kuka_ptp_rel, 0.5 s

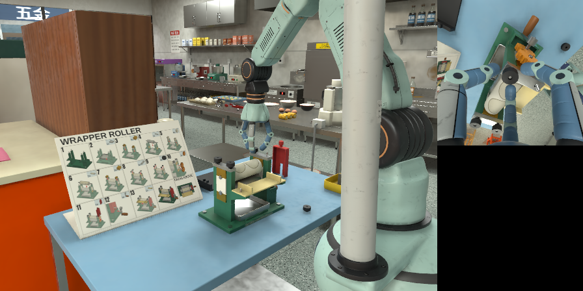R joints 11 19 111 1 45 167, 441 -84 200, 0 0 -100, -100 -3 0, 35, tips 0 -25 146, 23 13 146, -22 13 147. Torso joints 310. Base. Camera -285 672 501, 74 -61 -27, -64 -77 0

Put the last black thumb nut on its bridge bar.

PTP_REL {A1 5.25, A2 -8.85, A3 5.49, A4 0.83, A5 3.73, A6 -34.29}
GRIP(38.3)
SET_thumb({thumb_x 0.0, thumb_y -1.6, thumb_z -0.1})
SET_index({index_x 0.9, index_y 0.9, index_z 0.0})
SET_middle({middle_x -1.1, middle_y 0.2, middle_z 0.0})
